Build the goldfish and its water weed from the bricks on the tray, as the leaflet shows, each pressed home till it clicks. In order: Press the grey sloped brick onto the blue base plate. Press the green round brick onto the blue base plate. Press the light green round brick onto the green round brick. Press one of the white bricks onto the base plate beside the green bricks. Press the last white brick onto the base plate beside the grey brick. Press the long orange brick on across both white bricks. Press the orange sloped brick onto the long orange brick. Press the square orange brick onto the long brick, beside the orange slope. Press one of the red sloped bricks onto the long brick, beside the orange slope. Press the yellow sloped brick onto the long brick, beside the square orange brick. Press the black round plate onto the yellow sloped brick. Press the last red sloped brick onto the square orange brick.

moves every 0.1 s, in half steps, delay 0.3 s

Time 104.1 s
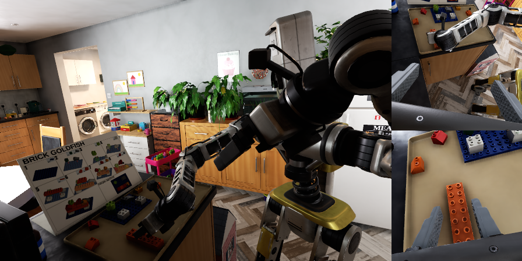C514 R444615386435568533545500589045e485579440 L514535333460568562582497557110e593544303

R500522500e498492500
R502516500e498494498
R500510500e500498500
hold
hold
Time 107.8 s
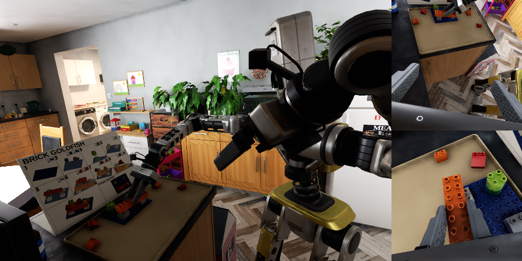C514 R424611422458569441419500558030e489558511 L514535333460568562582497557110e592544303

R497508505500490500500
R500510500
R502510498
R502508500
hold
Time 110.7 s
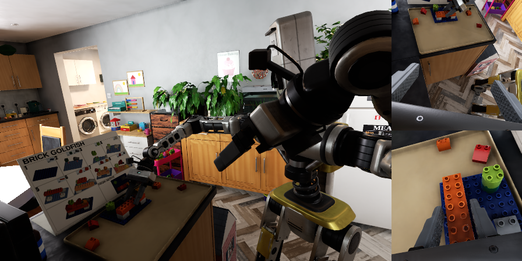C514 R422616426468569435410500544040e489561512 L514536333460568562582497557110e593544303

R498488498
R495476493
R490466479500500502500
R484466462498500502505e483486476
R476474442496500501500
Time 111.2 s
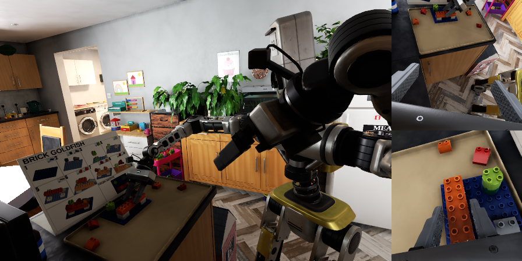C514 R422614425468568434410501544040e489561512 L514535333460568562582497557110e592544303

R469484428495500503500
R465492419495500503500
R463498416493500503500
R462502414493500505500
R462506414495502505500
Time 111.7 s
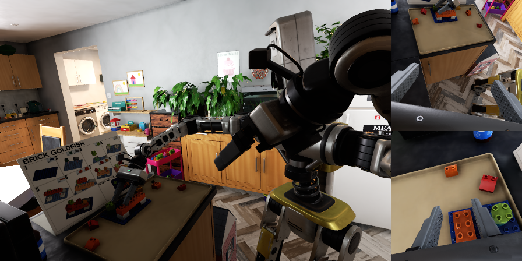C514 R416607411467566432410500544045e484559503 L514535333460568562582497557110e592544303

R465512419495502503500
R467518425495500503500
R474526441495500503500
R480528459
R489524477
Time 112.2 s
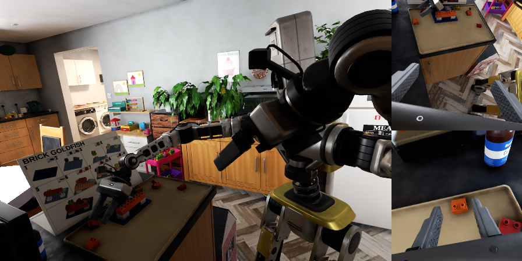C514 R406609388465561429410500544045e476563480 L514535333460568562582497557110e592544303

R494516490
R498508498
hold
R500500500
hold
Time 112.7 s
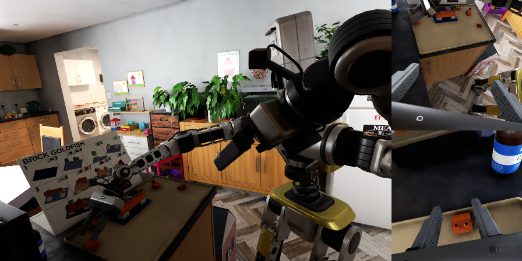C514 R403615380465559428410500544045e476569466 L514535333460568562582497557110e592544303

R500502500
R502508500
R502518502498500502500
R500526502
R500528502
R500522498
R500518500
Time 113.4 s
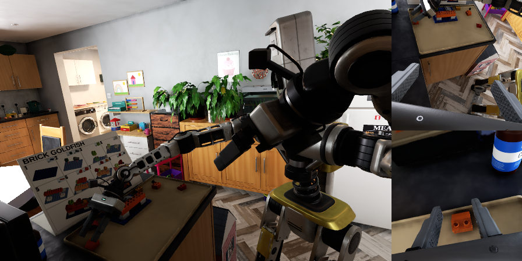C514 R403617380464559427410500544045e477571466 L514535333460568562582497557110e592544303

hold
hold
R500500500
R500500500500500500460
R500500500500500500460
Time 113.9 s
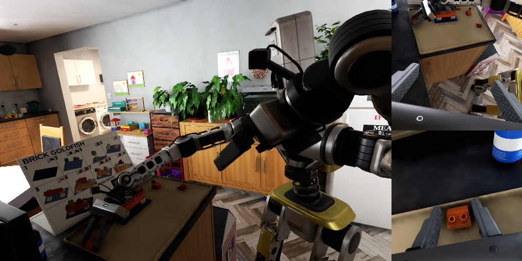C514 R403622381464558427410500544045e477574465 L514535333460568562582497557110e592544303

R500500500500500500469
hold
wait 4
R504488509
R508472520
R516456538
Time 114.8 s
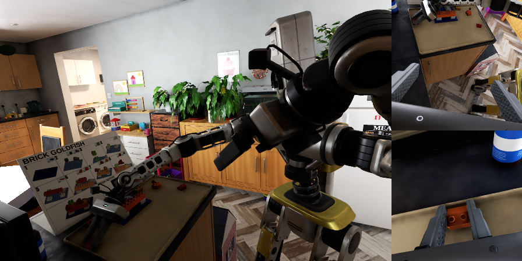C514 R403622381464558427410500544030e477574465 L514535333460568562582497557110e592544303

R524452557
R533450575
R538454586
R541464593e527464602
R541476593
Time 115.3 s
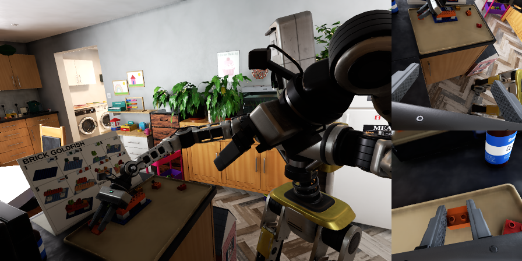C514 R407613390464558427410500544030e477568478 L514535333460567562582497557110e592544303

R538488586
R533496575
R525502555
R517504536
R508508518
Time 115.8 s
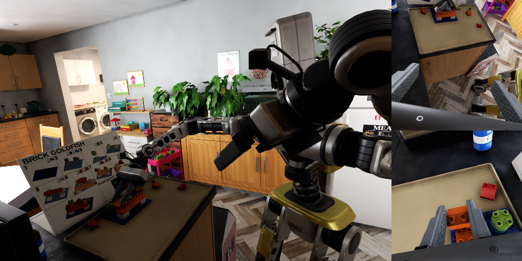C514 R417605414464558427410500544030e484560504 L514535333460567562582497557110e592544303

R503510507
R500510502
R498508500
hold
R500502500
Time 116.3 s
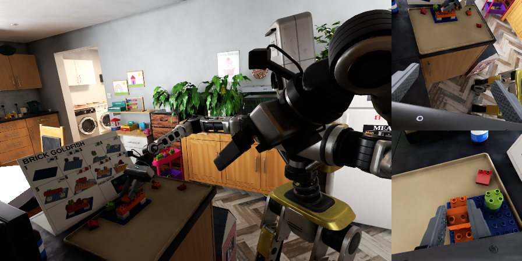C514 R420607421464558427410500544030e489561512 L514535333460568562582497557110e592544303

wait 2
R500504500
R500506502
R500506502500498500500
R500506502
R500508500
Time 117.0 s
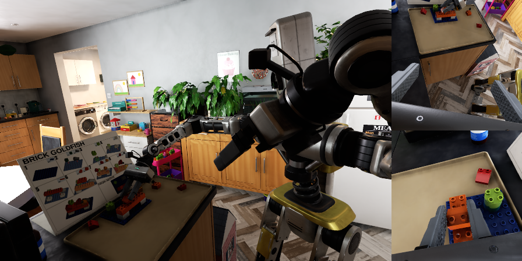C514 R420608421464558427410500544030e489561512 L514535333460568562582497557110e592544303

R498506500
R500510500
R500514500502500498500
R500520500505500497500
R500524500
